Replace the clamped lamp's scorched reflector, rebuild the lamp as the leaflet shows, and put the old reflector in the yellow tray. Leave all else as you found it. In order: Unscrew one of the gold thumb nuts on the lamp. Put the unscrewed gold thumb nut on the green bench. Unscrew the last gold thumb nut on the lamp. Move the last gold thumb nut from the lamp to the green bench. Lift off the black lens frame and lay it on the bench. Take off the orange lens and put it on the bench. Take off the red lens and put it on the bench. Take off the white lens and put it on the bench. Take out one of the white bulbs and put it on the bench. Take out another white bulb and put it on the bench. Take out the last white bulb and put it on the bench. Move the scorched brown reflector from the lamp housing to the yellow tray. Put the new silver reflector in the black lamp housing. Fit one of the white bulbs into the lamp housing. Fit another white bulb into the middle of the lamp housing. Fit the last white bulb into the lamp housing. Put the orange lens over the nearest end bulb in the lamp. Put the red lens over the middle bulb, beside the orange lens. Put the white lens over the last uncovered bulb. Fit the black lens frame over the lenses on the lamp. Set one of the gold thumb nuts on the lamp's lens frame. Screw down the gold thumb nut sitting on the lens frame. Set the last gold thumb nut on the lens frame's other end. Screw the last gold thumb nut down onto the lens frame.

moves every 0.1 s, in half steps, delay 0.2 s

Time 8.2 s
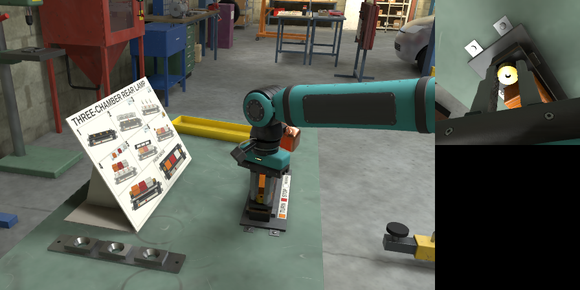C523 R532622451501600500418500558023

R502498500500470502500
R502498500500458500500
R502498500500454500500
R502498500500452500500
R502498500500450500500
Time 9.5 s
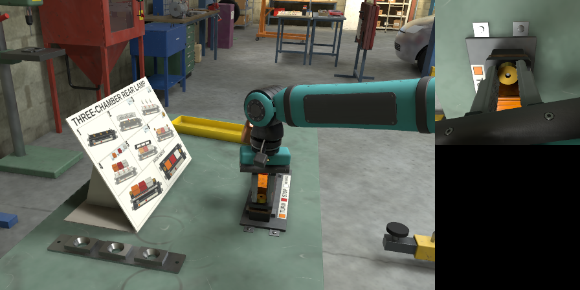C523 R532622451500600500400500501023

hold
hold
hold
R502494498
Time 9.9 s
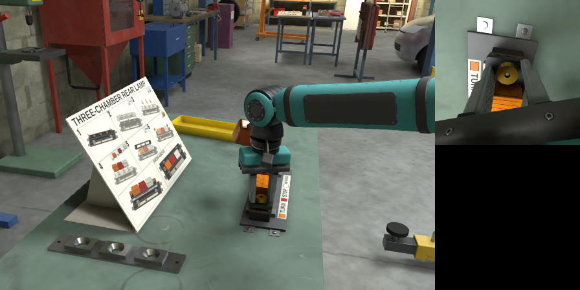C523 R532622451500600500401500484034

R502480500
R502466500
R502454500
R502452500500508500500
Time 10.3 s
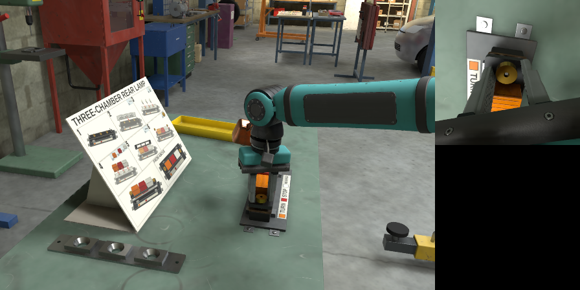C523 R532621452500600500401500484034

R502464500502544500500
R502480500500582500466
R502490498500612500500
R502496500500624500500
